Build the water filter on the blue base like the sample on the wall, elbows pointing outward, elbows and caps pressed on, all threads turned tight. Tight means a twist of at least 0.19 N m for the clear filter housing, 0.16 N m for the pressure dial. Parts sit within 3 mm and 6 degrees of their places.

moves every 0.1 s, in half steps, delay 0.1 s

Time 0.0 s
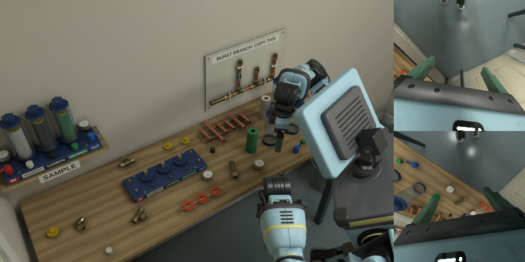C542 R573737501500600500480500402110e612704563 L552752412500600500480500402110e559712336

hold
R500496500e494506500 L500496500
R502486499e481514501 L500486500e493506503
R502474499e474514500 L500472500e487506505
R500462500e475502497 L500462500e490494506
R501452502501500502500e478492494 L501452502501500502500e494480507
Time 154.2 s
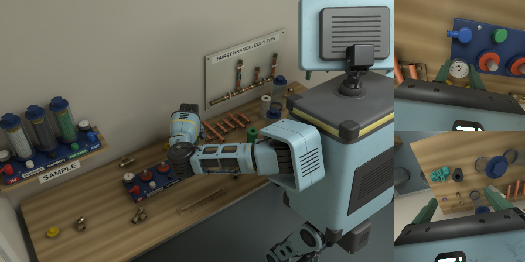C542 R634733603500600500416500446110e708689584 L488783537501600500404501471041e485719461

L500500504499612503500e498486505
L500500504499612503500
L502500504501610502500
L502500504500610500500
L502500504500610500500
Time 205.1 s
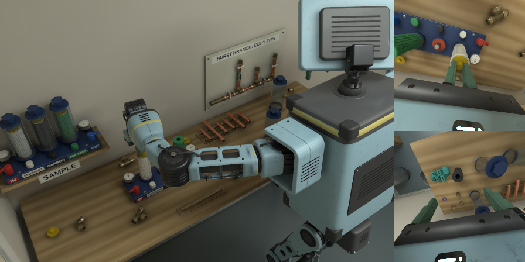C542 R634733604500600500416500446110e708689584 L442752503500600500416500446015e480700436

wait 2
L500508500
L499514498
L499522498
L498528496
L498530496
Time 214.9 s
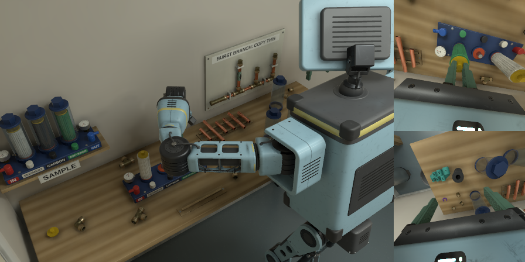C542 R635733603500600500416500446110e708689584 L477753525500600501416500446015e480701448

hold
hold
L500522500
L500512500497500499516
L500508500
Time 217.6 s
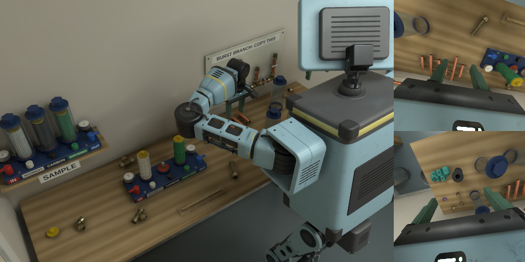C542 R634733603500600500416500446110e708689585 L541739548500600500416500446053e493696489

L604496537
L604496537
L603496540
L603496540e572490565
L597498536502498499500e571490557
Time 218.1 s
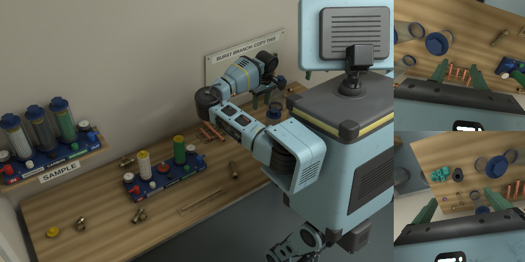C542 R634733604500600500416500446110e708689584 L569738558500600500416500446053e511694509

L576510527e559500543
L551526518e539512527
L524532510
L508528503
L500518500
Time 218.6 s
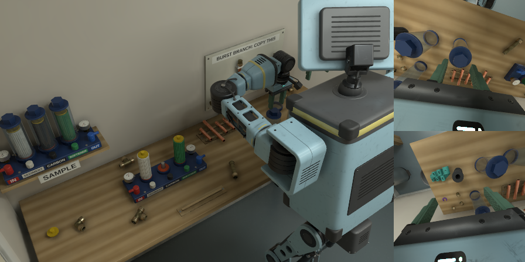C542 R634733604500600500416500446110e708689585 L582743563500600500417500445053e521696515

L500510500
L498504501
hold
hold
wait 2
L498514496500504500500
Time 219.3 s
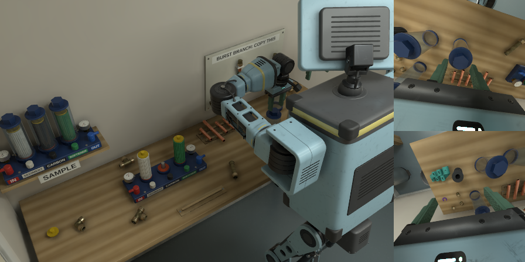C542 R634733604500600500416500446110e708689585 L581744563500600500417500445053e521697515

L496530495498506501500
L497536497
L500532500500502500500
L500520500
hold
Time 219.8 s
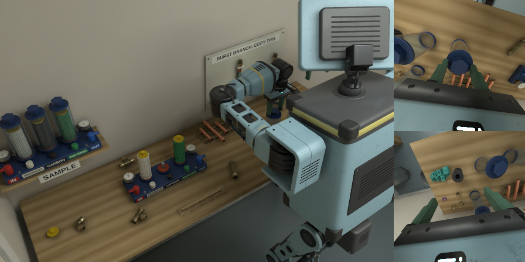C542 R634733604500600500416500446110e708689585 L581751562500600500415500447053e520701515

hold
L500500500500500500460
L500500500500500500460
L500500500500500500460
L500500500500500500464
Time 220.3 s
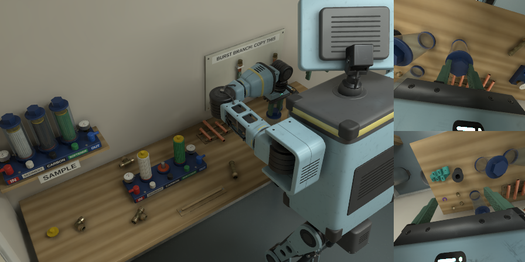C542 R634733604500600500416500446110e708689585 L581752562500600500415500447036e520701515

hold
hold
L500480500500498500500
L500458500500490500500
L500450500500468500500
L500456500500444500500e503472501
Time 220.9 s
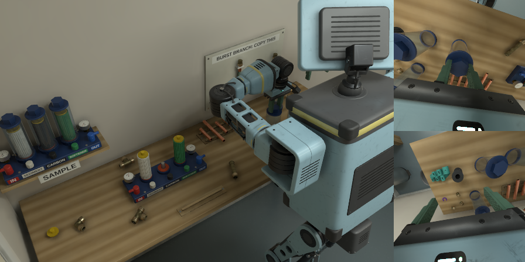C542 R634733604500600500416500446110e708689585 L581745562500600500421500438036e520698515

L500466500500430500500e500476500
L501476502502424499500e500482500
L500482500502422499500
L500480500502426499500
L500484500500442500500
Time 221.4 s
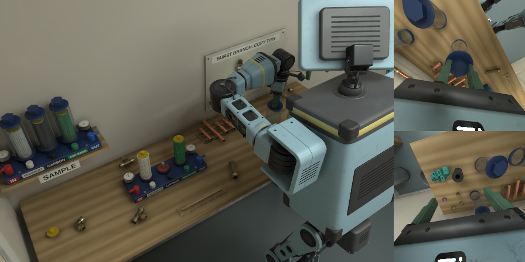C542 R634733604500600500416500446110e708689585 L581738562500600500478500402036e520693515

L500490500500462500500
L500496500500480500500
hold
hold
hold
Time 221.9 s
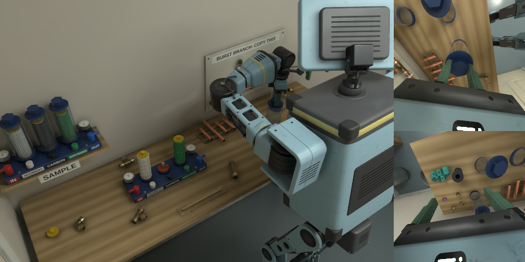C542 R634733604500600500416500446110e708689585 L581737562500600500497500400036e521693515

B500502500
B500506500
B500510500
L497498499 B500515500
B500519499
B500522499
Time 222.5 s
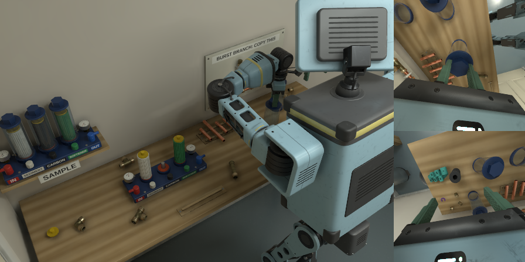C542 R631733602500600500416500446110e705689582 L578737560500600500497500400036e517693513

B500526499
B500529500
B499531500
B499533499
B500535499
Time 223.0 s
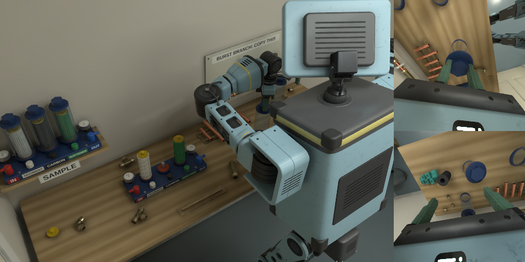C542 R618733593500600500416500446110e690689572 L564737551500600500496500400036e502693503

B500537499
B500538499
B500538499
B500538499
B500537499
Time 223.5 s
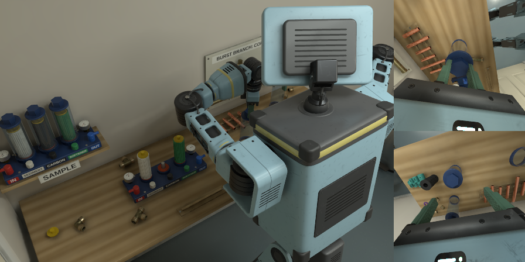C542 R601733582500600500415500447110e673689561 L547737540500600500496500400036e485693493

B500536500
B500534500
L500500500 B500532499
B500530499
B500527499
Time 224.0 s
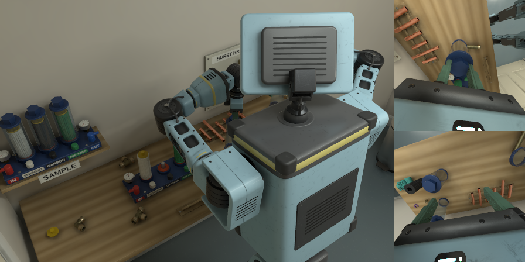C542 R585733572500600500415500447110e658689551 L531737531500600500496500400036e470693483

B500524500
B500520500
B500516500
B500512499
B499508500
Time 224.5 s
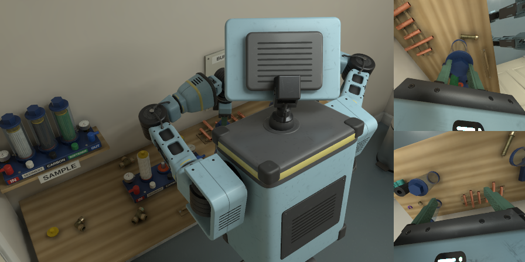C542 R576733565500600500415500447110e649689546 L522737525500600500496500400036e461693478

B499504500
hold
hold
hold
hold
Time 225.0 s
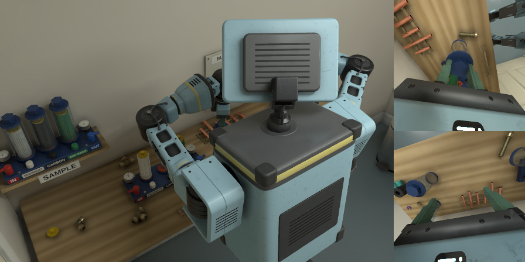C542 R575733565500600500415500447110e648689545 L521737524500600500495500400036e460693477

hold
hold
hold
L500476500
L500452500
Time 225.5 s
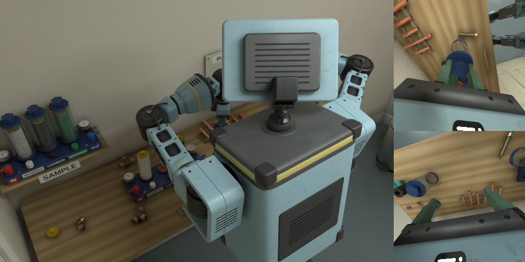C542 R575733565500600500415500447110e648689545 L521737524500600500495500400036e460692477

L496424500500498500500e502444495
L488408498500496500500e499424487
L474400494500490500500e490414476
L457408490500484500500e481418465
L435426484500476500500e467424451
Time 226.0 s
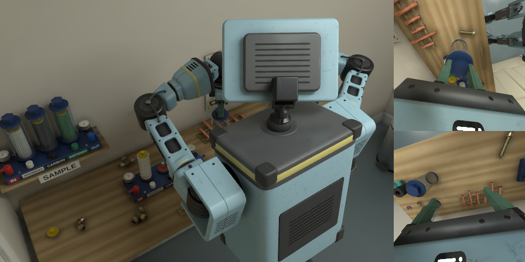C542 R575733565500600500415500447110e648689545 L517714523500600500501500400036e459673473

L419444477500470500500e453446444
L409466473500468500500e446462438
L404478473500466500500e446470433
L402482473501464502500e450480436
L402488473500464500500e452496442
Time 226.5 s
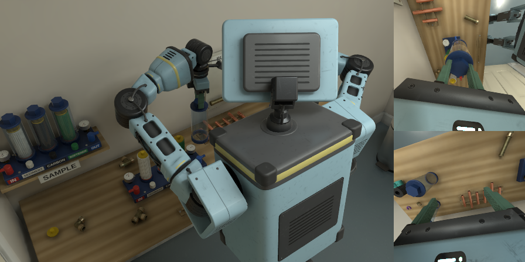C542 R575733565500600500415500447110e648689545 L494703516501600500529500404036e445663456

L402488473498464501500e457490438
L404484473500466500500e466478434
L404486473500466500500e468490439
L404482473501464502500e471498445
L402486473499464503500e474500448
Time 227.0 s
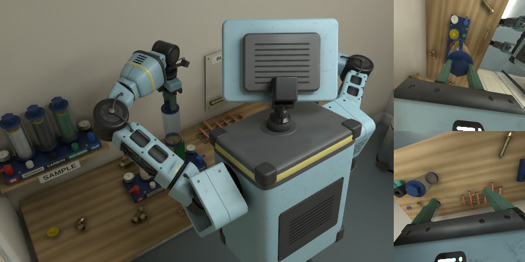C542 R575733565500600500415500447110e648689545 L468699509501600500559500419036e435660440

L405490474498466501500e482492451
L417484476500470500500e488488455
L431488479501474502500e491492463
L450510484501482502500e487508475
L470524491500490500500
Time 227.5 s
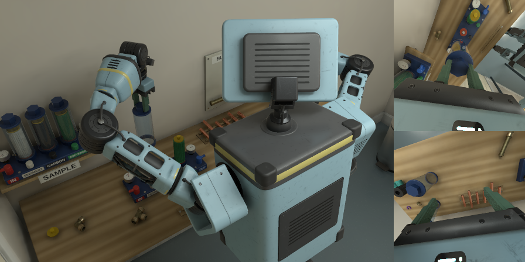C542 R575733564500600500415500447110e648689545 L445697503500600500580500439036e430660429

L486532497
L496526500500498500500
L503514501
L502506499
hold
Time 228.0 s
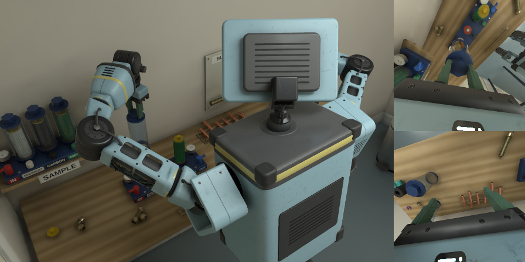C542 R575733565500600500415500447110e648689545 L443703502500600500582500442036e429663428

hold
L501500502
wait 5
L500498500
hold
hold
L503502497
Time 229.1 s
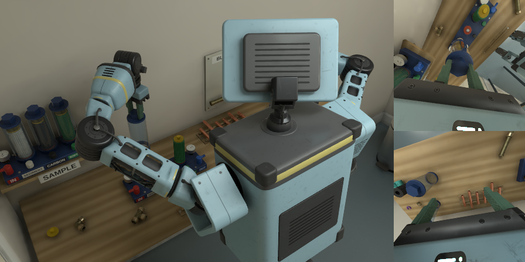C542 R575733565500600500415500447110e648689545 L443703502500600500581500442036e429663428

L505510496
L503528497
L500548500
L500568500
L500582500e488528498
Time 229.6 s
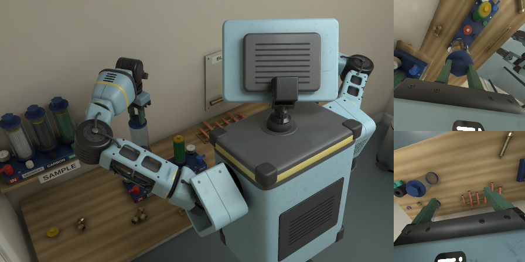C542 R575733565500600500415500447110e648689545 L443713502500600500582500442036e427667427

L501590497e488530498
L501588497e489532500
L501574497
L500558500
L500542500
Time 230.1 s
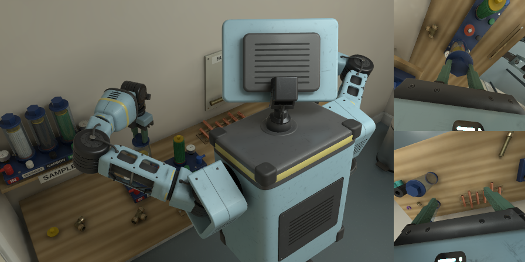C542 R575733565500600500415500447110e648689545 L443735502500600500582500442036e424675428

L500528500
L502514499
L500506500
L500502500
hold
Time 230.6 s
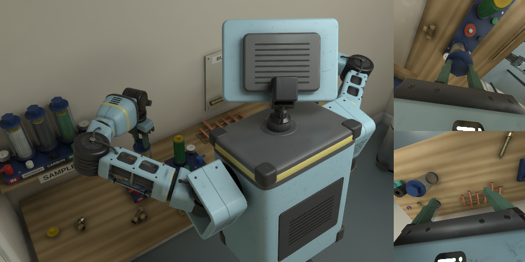C542 R575733565500600500415500447110e648689545 L443739502500600500582500442036e424677428

L500500500
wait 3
L498498501
L496500502
L498506501
L500514500
L500516500
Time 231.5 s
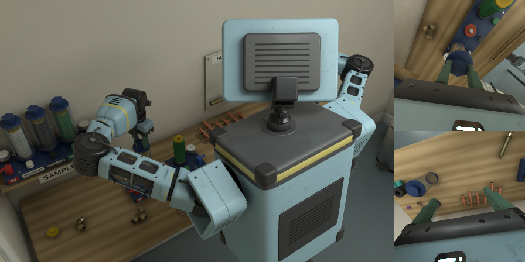C542 R575733565500600500415500447110e648689545 L443740502500600500582500442036e424678428

L500514500
hold
hold
hold
hold
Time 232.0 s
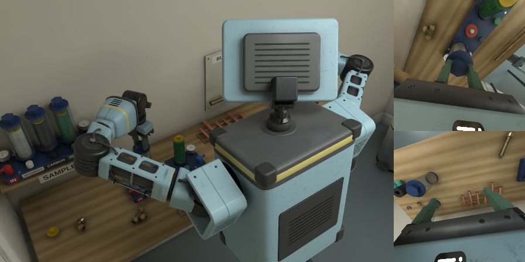C542 R575733565500600500415500447110e648689545 L442742503500600500582500443036e424679428

L501504497
L501502497500510500500
L501502497498548501500
L502502499498588501500e500502500
L502502499498606501500
L500502500498610501500
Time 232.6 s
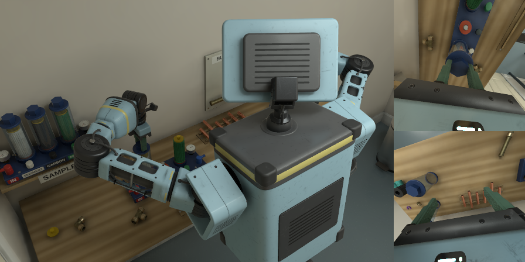C542 R575733565500600500415500447110e648689545 L442742503500600501540501409036e423680428

L500502500498612501500e499506503
L500500500498612501500
L500500500496612502500
L500500500496610502500e502504504
L501500502497610503500
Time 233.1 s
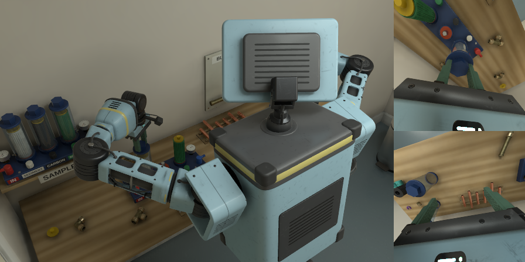C542 R575733564500600500415500447110e648689545 L442742502501600501442502419036e423682428

L501500502497612503500
L501500502497612503500e500504506
L501500502497610503500
L501500502497610503500
L503500503499612503500e500500506
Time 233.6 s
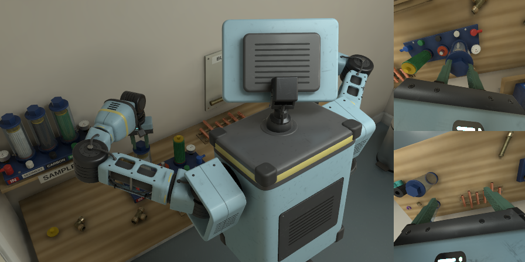C542 R575733564500600500415500447110e648689545 L442742502502600501400502509036e422684427

L503500503500612504500
L503498503500612504500
L503498503500612504500e502502504
L503498503500612504500
L505498502500612504500
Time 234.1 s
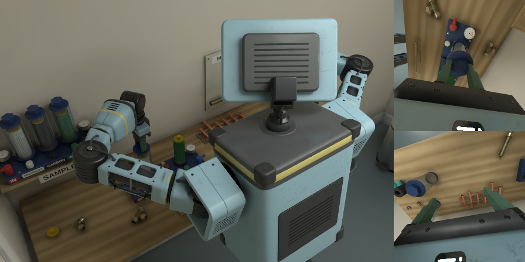C542 R575733565500600500415500447110e648689545 L442743502502600500457501590036e422685428

L505498502501612502500e502500504
L505498502501612502500
L505498502501610502500
L504498500501610502500
L504498500501612502500e500500500
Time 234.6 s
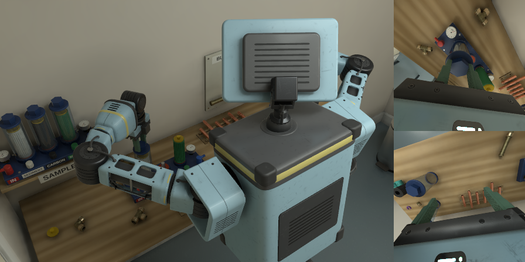C542 R575733565500600500415500447110e648689545 L442743503501600499556500583036e422687428

L504498500501612502500
L504498500501612502500
L504496500500612500500e500500500
L504496498500604500500
L504496498500566500500
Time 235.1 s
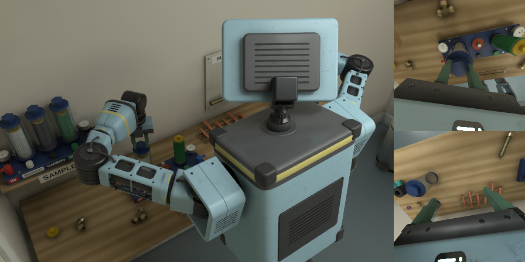C542 R575733565500600500415500447110e648689545 L442743503500600500600500505036e422688428

hold
hold
hold
L504498498500500500516
hold
L502498499
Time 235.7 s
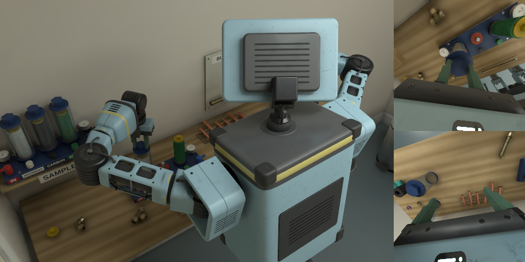C542 R575733565500600500415500447110e648689545 L442743503500600500599500485040e422688428

hold
L498500501500474500500
L500500500500428500500
L500500500501394502500e501492502
L500500500501384502500
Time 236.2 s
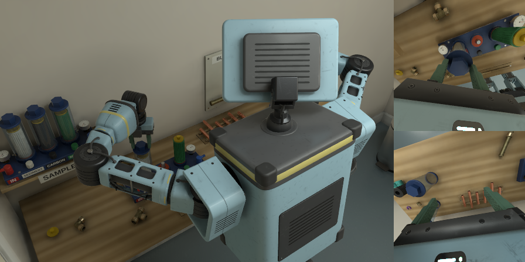C542 R575733565500600500415500447110e648689545 L442743502500600500600500510052e422688428

L500498500502384499500
L500500500502384499500e502492499
L500502500500382500500
L500500500500382500500
L500502500500384500500e500494500
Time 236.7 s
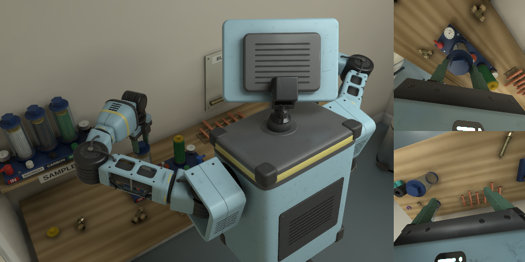C542 R575733565500600500415500447110e648689545 L442743503500600500527500596052e422686428

L500500500501384502500
L500498500501384502500
L500500500503384501500e501492497
L500500500502384499500
L500500500502384499500
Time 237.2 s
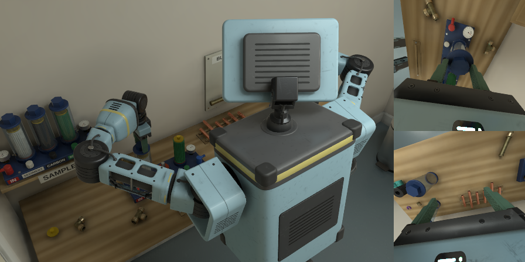C542 R575733565500600500415500447110e648689545 L442743503500600500427500569052e423684428

L500502500500384500500e500494500
L500500500500382500500
L500498500502382499500e502490499
L500500500503384501500
L500500500501384502500
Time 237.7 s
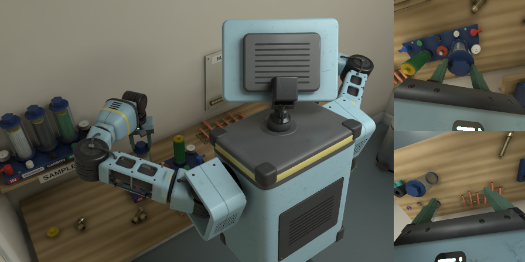C542 R575733565500600500415500447110e648689545 L442743503500600500406500467052e423683428

L500504500500384500500e501492502
L498500501502384499500
L500498500502384499500
L499498498502384499500e502490499
L499500498500382500500
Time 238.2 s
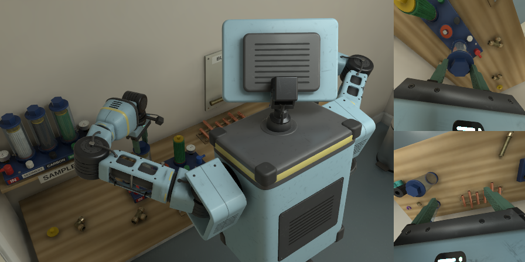C542 R575733565500600500415500447110e648689545 L442743503500600500474500403052e423682428

L500500500500408500500
L501502502501456502500
hold
hold
hold
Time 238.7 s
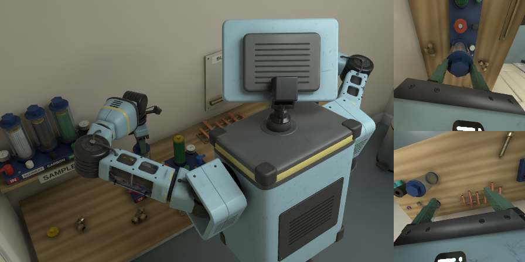C542 R575733565500600500415500447110e648689545 L442743503499600500537500407052e423680429

L500500500500500500478
hold
hold
hold
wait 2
L500500500500524500500
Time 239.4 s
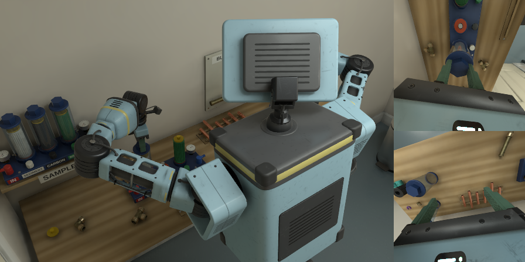C542 R575733565500600500415500447110e648689545 L442743503499600500537500407036e423680429

L500500500499568498500e499500498
L500500500499598498500
L500500500497606499500
L500498500497606499500
L500498500497608499500e501502502
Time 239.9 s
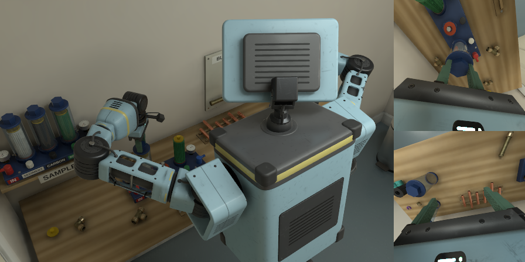C542 R575733564500600500415500447110e648689545 L442743502500600501466501406036e423682428

L501498502496608500500
L501498502496608500500
L501498502496608502500
L501498502496608502500e502500506
L502498504496608502500
